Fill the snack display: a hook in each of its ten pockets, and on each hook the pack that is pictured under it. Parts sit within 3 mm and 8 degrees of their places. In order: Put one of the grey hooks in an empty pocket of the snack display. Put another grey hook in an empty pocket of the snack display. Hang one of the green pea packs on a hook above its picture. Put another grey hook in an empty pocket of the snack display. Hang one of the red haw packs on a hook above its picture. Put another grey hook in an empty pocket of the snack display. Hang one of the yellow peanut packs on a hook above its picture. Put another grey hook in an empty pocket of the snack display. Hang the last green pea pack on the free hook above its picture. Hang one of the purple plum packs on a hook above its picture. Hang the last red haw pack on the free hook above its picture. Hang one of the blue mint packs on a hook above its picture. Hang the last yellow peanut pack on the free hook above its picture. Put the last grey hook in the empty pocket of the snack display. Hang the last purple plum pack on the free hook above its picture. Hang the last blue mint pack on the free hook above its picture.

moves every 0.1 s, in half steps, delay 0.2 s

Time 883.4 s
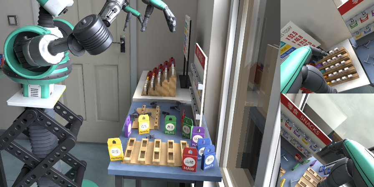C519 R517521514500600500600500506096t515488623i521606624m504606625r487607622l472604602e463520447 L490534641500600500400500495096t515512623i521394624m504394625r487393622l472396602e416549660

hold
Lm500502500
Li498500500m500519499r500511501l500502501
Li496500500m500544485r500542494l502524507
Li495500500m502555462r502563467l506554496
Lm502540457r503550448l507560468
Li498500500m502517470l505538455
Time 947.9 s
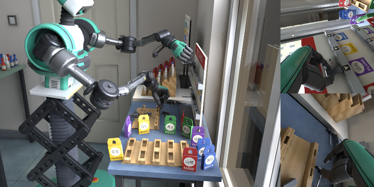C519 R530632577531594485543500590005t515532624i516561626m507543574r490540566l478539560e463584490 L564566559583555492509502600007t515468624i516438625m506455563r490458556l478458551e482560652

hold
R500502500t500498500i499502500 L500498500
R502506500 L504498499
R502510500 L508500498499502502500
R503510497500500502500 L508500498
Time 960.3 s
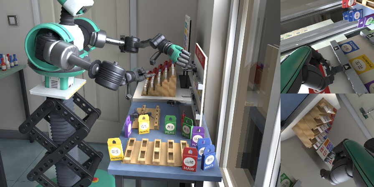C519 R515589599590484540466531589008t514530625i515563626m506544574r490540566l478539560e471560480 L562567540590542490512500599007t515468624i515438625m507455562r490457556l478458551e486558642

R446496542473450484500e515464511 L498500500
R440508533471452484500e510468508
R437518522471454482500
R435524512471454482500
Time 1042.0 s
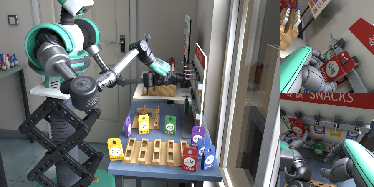C519 R526582543504584554598508480005t515533625i516561626m507544574r490540566l478539559e451571458 L561592579599514491491500400033t515485625i515420625m507455562r490457556l478458551e457603618

Lt500503500i500498500
L500500500t500509500i500493500m500501504r500501502l500501501
Lt500510500i500492500m500501506r500502506l501502505
Lm500500507r500501505l500501504
Lm500500506l500501503
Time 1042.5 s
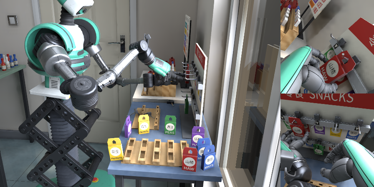C519 R526582543504584554598508480005t515533625i516561626m507544574r490540566l478539559e451571458 L561592579599514492491500400043t515493625i515413626m507456566r490459559l478460553e457603618

L492492500500502498500m499500505r500500502l500500502
L480482503501504498500m499500504r500500502e495502520
L471476507508514490500t500499500m500500502r500500502l501500502e487504547
L470478512518526479500r500500502e479504581
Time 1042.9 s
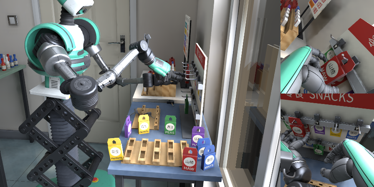C519 R526582542504584554598508480005t515533625i516561626m507544574r490540566l478539559e451571458 L559591579599513490490500400048t515496625i515411625m506456573r490459563l478460557e456604619

L471488515524538471500r500500502l500500502
L471496517527542469500
L472502519527544467500r500501501l500500501
L472504519525542467500r500501501
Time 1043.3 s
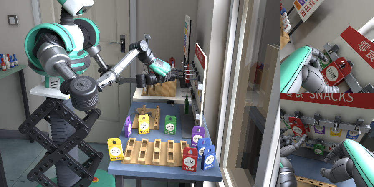C519 R526582543504584554598508480005t515533625i516561626m507544574r490540566l478539559e451571458 L553587581595500469470518406048t515496625i515411625m506456574r490459565l478460559e451603638

L474506521525542469500
L476506520527544469500
L478508520527544469500
L478508520525544469500
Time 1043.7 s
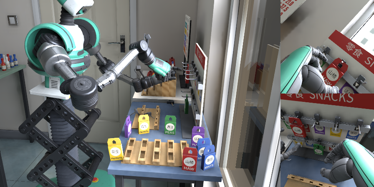C519 R526582543504584554598508480005t515533625i516561626m507544574r490540566l478539559e451571458 L547587584580488441451543424047t515496625i515411625m506456574r490460566l478461559e448595658

L479506522532540480500
L479502522542532496500
L478498520549524508500
L478496518552522512500
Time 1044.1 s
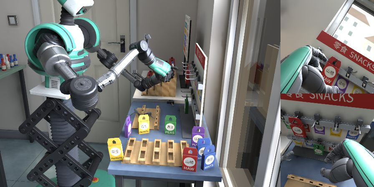C519 R526582543504584554598508480005t515533625i516561626m507544574r490540566l478539559e451571458 L542588587560495420440564452047t515496625i515411625m506456574r490460566l478461559e447583671

L478498518553524514500
L480502519553524514500
R500500500 L482506521553524514500
L482508521552524512500
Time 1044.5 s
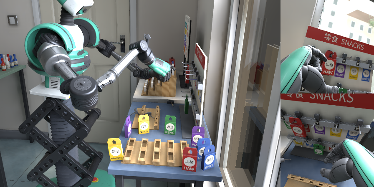C519 R526582543504584554598508480005t515533625i516561626m507544574r490540566l478539559e451571458 L537589590545531416429569487047t515496625i515411625m506456574r490460566l478461559e443566682

L486510520548520513500
L492510516540514511500
L495510512533510508500
L497512511531506509500
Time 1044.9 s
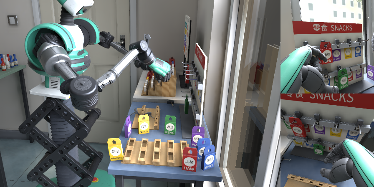C519 R526582543504584554598508480005t515533625i516561626m507544574r490540566l478539559e451571458 L534592594530560426424562519047t515496625i515411625m506456574r490460566l478461559e442554686

L499516515536494514500
L502520518544480518500
L502526518548472519500
L509530518548470519500
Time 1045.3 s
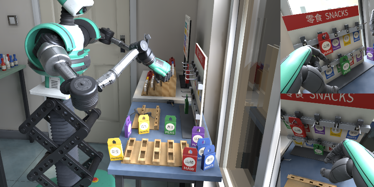C519 R526582543504584554598508480005t515533625i516561626m507544574r490540566l478539559e451571458 L533597598525579444418548531047t515496625i515411625m506456574r490460566l478461559e442550687

L516534517548472519500
L523538517548472519500e555526472
L528544520548472519500
L532550523548470519500
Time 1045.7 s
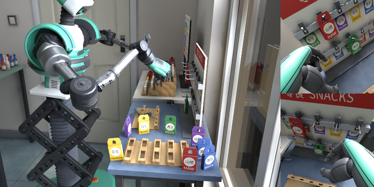C519 R526582543504584554598508480005t515533625i516561626m507544574r490540566l478539559e451571458 L536604603521595478407526525047t515496625i515411625m506456574r490460566l478461559e449554684

L535562526548472519500
L538572530546474518500
L537584532539480515500
L530590532528484512500
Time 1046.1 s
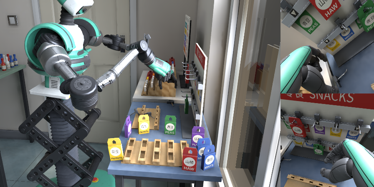C519 R526582543504584554598508480005t515533625i516561626m507544574r490540566l478539559e451571458 L543616610509599512401507511047t515496625i515411625m506456574r490460566l478461559e462562674

L519578526516490506500
L509560518509496502500
L502532508
hold
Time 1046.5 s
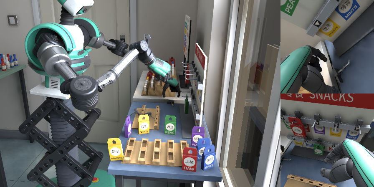C519 R526582543504584554598508480005t515533625i516561626m507544574r490540566l478539559e451571458 L547631615501597526400500504047t515496625i515411625m506456574r490460566l478461559e466568667

hold
hold
hold
L498506500500490502500t500499500i500502500
L496512501500482502500t500497500i500505500e511504487
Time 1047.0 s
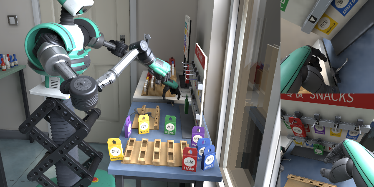C519 R526582543504584554598508480005t515533625i516561626m507544574r490540566l478539559e451571458 L547633616502597526400501504047t515496625i515411625m506456574r490460566l478461559e466568667

L496518501500484502500
L499520504t500497500
L499524506i500502500
L499522506t501494500i501507500m500500499r500500499l501500499
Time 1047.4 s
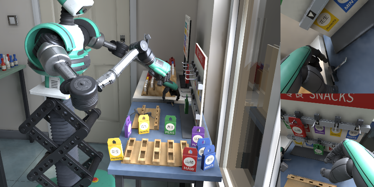C519 R526582542504584554598508480005t515533625i516561626m507544574r490540566l478539559e451571458 L546636616498596526400499495042t515493625i515415625m506456574r490460566l478461559e468570665

L499514502t500501500i501500500m500500501r500500501l501500500
Lt500500499i500498500m500500501r500500501
Lt500501500
hold
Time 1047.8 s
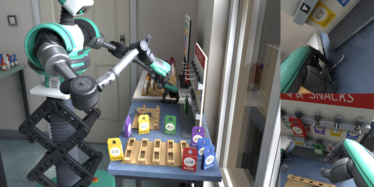C519 R526582543504584554598508480005t515533625i516561626m507544574r490540566l478539559e451571458 L546639617498596527400499495040t515491624i516417626m506456574r490460566l479461559e467571664

hold
Lt500494500i500505500
Lt500489500i500511500
Lt500489500i500512500
Lt500490500i500507500
Lt500498499i500504499m500500499r500500499
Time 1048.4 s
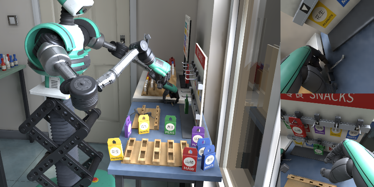C519 R526582543504584554598508480005t515533625i516561626m507544574r490540566l478539559e451571458 L546639617498596526400499495029t515483625i515424626m506456575r490460567l479461559e467571664

Lt501494498i501508498m500500497r500500497l500500498
Lt501491498i501512498
Li501510498m500500497r500500497l501500497
L500496500t501488498i501511498m500500497r500500497
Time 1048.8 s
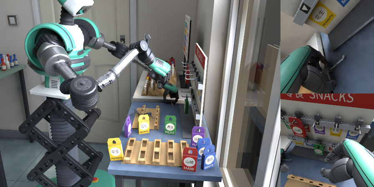C519 R526582543504584554598508480005t515533625i516561626m507544574r490540566l478539559e451571458 L546639617498596527400499495026t515482624i515427625m506456573r490460565l479461558e467571664

L500492500m500500497r500500497l501500498
L500490490500504500500m500500497r500500497l500500498
L498494474500512500500m500500497r500500497l500500498
L497498455500520500500
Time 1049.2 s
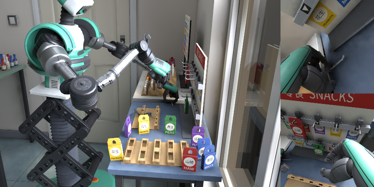C519 R526582543504584554598508480005t515533625i516561626m507544574r490540566l478539559e451571458 L546638617498596527400499496025t515481624i515427625m507456568r490460561l479460555e467570664

L498500443500524498500m500500497r500499497l500499498
L498498435500528498500
L499498428500530500500m500500497l500499498
L499498428498530500500e519502477
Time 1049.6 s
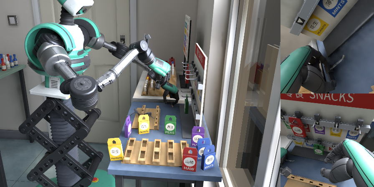C519 R526582543504584554598508480005t515533625i516561626m507544574r490540566l478539559e451571458 L546638608502596526400500509025t515481624i515427625m507456565r490460558l479460553e469572662

L497500431498530500500m500499498r500499499l500499499e519500477
L497500439500526498500
L497498447500522498500
L497502464500516500500r499499499
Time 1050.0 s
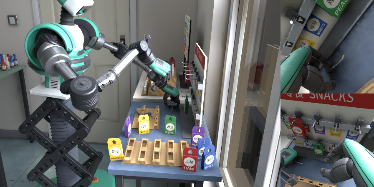C519 R526582543504584554598508480005t515533625i516561626m507544574r490540566l478539559e451571458 L546638592508596525405500531025t515481624i515427625m507455562r490459557l478459551e473572657

L500506484
hold
hold
L498500500
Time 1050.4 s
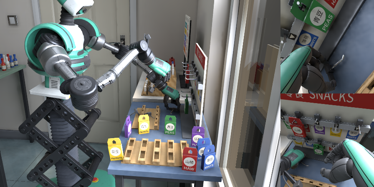C519 R526582543504584554598508480005t515533625i516561626m507544574r490540566l478539559e451571458 L546639587510596524408500538025t515481624i515427625m507455562r490458556l478458551e474573655

hold
hold
Lt500491499i501508499r500499500
Lt500497500i500503500
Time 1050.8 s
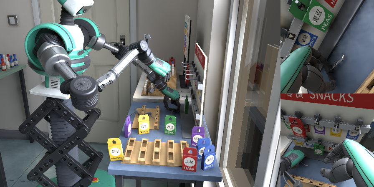C519 R526582543504584554598508480005t515533625i516561626m507544574r490540566l478539559e451571458 L546639587510597524407500538025t515481624i515427625m507455562r490458556l478458551e474573655

Lt500501500i500499500r500501500
Lt500501500i500499500r500501500
Lt500502500i500498500
Lt500502500i500498500
Lt500505500i500495500m500501502r500500501l500501501
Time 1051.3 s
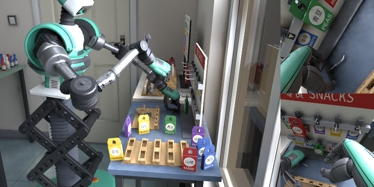C519 R526582543504584554598508480005t515533625i516561626m507544574r490540566l478539559e451571458 L546639587510597524407500538028t515483624i515425625m507455562r490458556l478458551e474573655

Lt500504500i500495500m500501506r500502503l500500503
Lm500500507r500501506l500501503
Lm500500506r500501504l501502506
L500496498i500499500m500500506r500500503
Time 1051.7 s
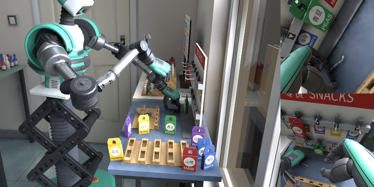C519 R526582543504584554598508480005t515533625i516561626m507544574r490540566l478539559e451571458 L546639587510597524407500538034t515487624i515420625m507456566r490460558l478459553e474573655

L499486496498498499500r500500502l500500503
L498474492497492497500r500500502l500500502
L497474497492476492500m500500501r500500502
L497482497486460487500r500500502
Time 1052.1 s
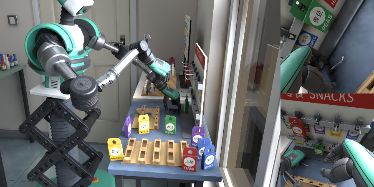C519 R526582543504584554598508480005t515533625i516561626m507544574r490540566l478539559e451571458 L546637587511597523407502536036t515488624i515419625m507456573r490460563l478460558e474573655

L496490499482452484500r500500502
L496492499481450482500e496520484
L496492501483450482500e498520482
L494494501483450482500e499524478
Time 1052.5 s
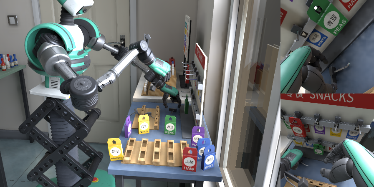C519 R526582543504584554598508480005t515533625i516561626m507544574r490540566l478539559e451571458 L545634586513598517401512510036t515488624i515419625m507456574r490460565l478461559e472577653

L492496502484450483500
L492496502484450483500
L492496502483450482500
L492498502481450482500
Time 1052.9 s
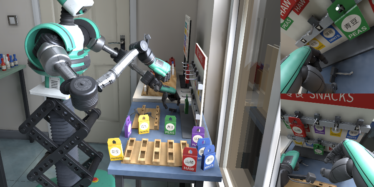C519 R526582543504584554598508480005t515533625i516561626m507544574r490540566l478539559e451571458 L544633586520597512406523473036t515488624i515419625m507456574r490460566l478461559e472582648

L492498502482450484500e498522466
L492496502484450483500e501520463
L491498504484450483500e499520461
L490498502484450483500e496522460
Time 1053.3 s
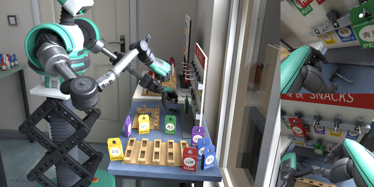C519 R526582543504584554598508480005t515533625i516561626m507544574r490540566l478539559e451571458 L543633587529595508428527436036t515488624i515419625m507456574r490460566l478461559e471587642

L490496502484450483500
L490498502484452483500
L487498505486460487500
L485498506491472490500
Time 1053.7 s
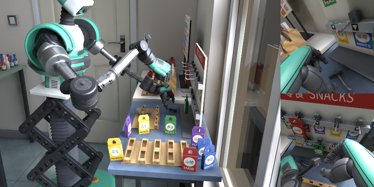C519 R526582543504584554598508480005t515533625i516561626m507544574r490540566l478539559e451571458 L541632587536593508454526415036t515488624i515419625m507456574r490460566l478461559e470591634

L489498505495486495500
hold
hold
hold
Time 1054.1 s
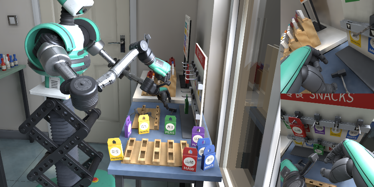C519 R526582543504584554598508480005t515533625i516561626m507544574r490540566l478539559e451571458 L539632588541591509471522407036t515488624i515419625m507456574r490460566l478461559e468593632

L500506502t500494500i500506500
L503512503500500502500t500489500i500511500
L503518505499500502500t500488500i500512500
L503518505t500490500i500512500
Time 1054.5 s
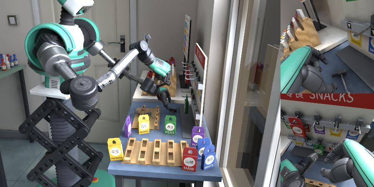C519 R526582543504584554598508480005t515533625i516561626m507544574r490540566l478539559e451571458 L540634589540591509471522407024t515481624i515427625m507456574r490460566l478461559e468593632

L505520505t500491500i500505500
L509520502t500497500i500505500
L510520500t500497500
L509520502i501505499
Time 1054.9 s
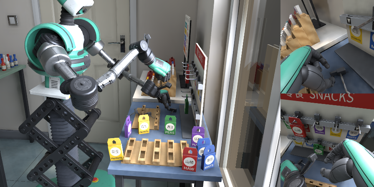C519 R526582543504584554598508480005t515533625i516561626m507544574r490540566l478539559e451571458 L541637590539592509470522407012t515472624i515434626m507456574r490460566l478461559e468594631

L504512501t501493498i502509498m500500498r500499498l501500498
Lt500499500i500501500m500500501r500500501l501500500
Li499497501r500500501
hold
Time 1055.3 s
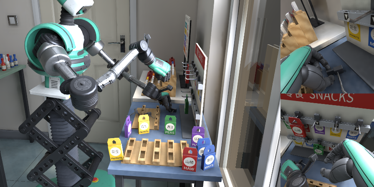C519 R526582543504584554598508480005t515533625i516561626m507544574r490540566l478539559e451571458 L542640590539592509470522407004t516467623i516442624m507456573r490460565l479461558e467594631

hold
R501496496511506510500t500495500i499505500 Lt500497501i501505500
R500492492521514519500t500491500i499508500
R501490487530520530500 Lt500496500i501506500
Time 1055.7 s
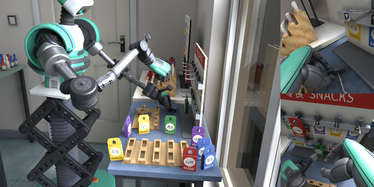C519 R526582543503583556597511479006t514532625i515562626m507544574r490540566l478539559e451571458 L542640590539592509470521407005t516467624i515438626m507456575r490460566l479461559e467594631

R501488487536522537500 Lt499495500i500506500
R500488490538524538500i500502500 Lt499495500i500505500
R498488492538524538500 Lt499496500i500506499
R494488493538524538500 Lt500498499m500500499
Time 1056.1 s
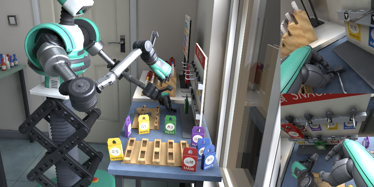C519 R525579541496567574588538470017t514524625i515569626m507544574r490540566l478539559e449572457 L542640590539592509470521407000t515463625i516445626m507456575r490460566l479461559e467594631

R495490495540524537500 L500498502t500493497i501509497m500500497r500500498l500500499
R494490499540524537500 L500482500498502500500t501491496i502510496r500500497l500500497e507490511
R494492501538524538500 L499462496496504499500t500494498i501505498m500500497r500500497
R491492504538522538500 L496444483486514493500t500495499i500503499m500500497r500500497l500500497
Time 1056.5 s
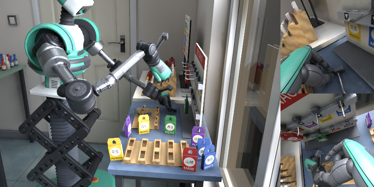C519 R524576541496542591568567472018t514524625i515570626m507544574r490540566l478539559e447575457 L542639590539592508470521407000t515462624i516447626m507456572r490460564l479461558e468594631

R489496507538522538500 L489440466475524490500m500500497r500500497l500499498
R490496509538524538500 L488444450466532488500m500500497r500499498
R490498511538524538500 L488452441464534486500i501505498
R489498513535524541500 L489462437463536484500t501496498i501506498r500499499e483498539
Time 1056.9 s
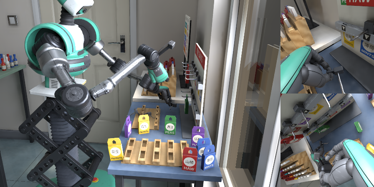C519 R523574543506513599540590486018t514524625i515570626m507544574r490540566l478539559e444579458 L540626581545588484455507411000t515462625i516446626m507456568r490459561l479460555e466593638

R489498513531522544500 L489466437463536482500t501494498i501507498m500500499l500500499e483498539
R489498515530522546500 L489470437461536483500t501493498i501507498m500500498r500499498e480498538
R489498515530522546500 L489472437461536485500t501492497i501508497r500499498l500499498
R487496515530522546500 L489472437461538483500t502491497i502509497m500500497r500499498
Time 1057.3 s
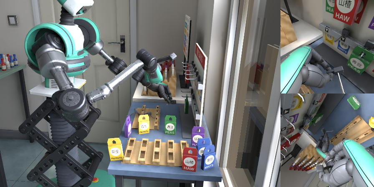C519 R521573545519497598514599501018t514524625i515570626m507544574r490540566l478539559e441583459 L539620569547576455437494423000t515462624i516446626m507456567r490459560l478460554e463593645

R487498514529522544500 L489472437461538483500t502490496i502509496r500499498l500499498
R489496513531522544500 L488474435461536483500m500499498r499499498
R492494510532522546500e484522510 L489474431461536485500t501490497e490502511
R498496500530522546500e483520508 L491474430465534484500m500499499l500500499e496502501
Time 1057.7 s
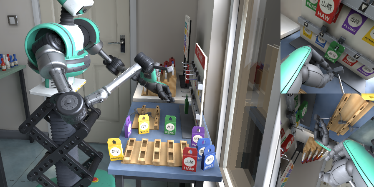C519 R520571548540484590481595525018t514524625i515570626m507544574r490540566l478539559e438586460 L536613552538552424417484447000t516462624i517447625m507455564r490457557l478458552e459593650

R502500493530522546500 L493474432468532485500
R503502489530522546500 L493476440474526488500
R503504487530522546500 L495482454482518492500
R502504485529522544500 L496490474489510497500
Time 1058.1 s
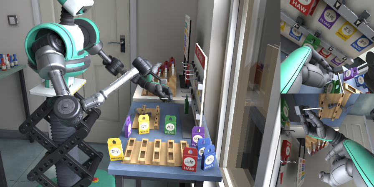C519 R521571547557482580461580546018t514524625i515570626m507544574r490540566l478539559e434590461 L534607540526533409407483467000t515461624i517446625m507455563r489457557l478458551e459594649

R503508487531522544500 Lt502492498i501508498r500500499
R503508487532520546500 Lt501496499i500505499r501500500
R503510489532516548500 Lt501497499i500505499m500501502r500501501l501501502
R505510486530516546500 Lm500501503r500501503
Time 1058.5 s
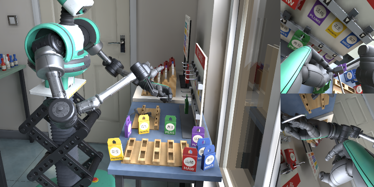C519 R522573543573487567448552568018t514524625i515570626m507544574r490540566l478539559e429592461 L534606537523528407406483472000t516462624i517446626m507455563r490457556l478458551e459595647

R504512484532516546500 Lm500501503l501501503
R504512484532516546500 Li501504498m500500502
R504514484532516548500
R504516484530516548500e478510503
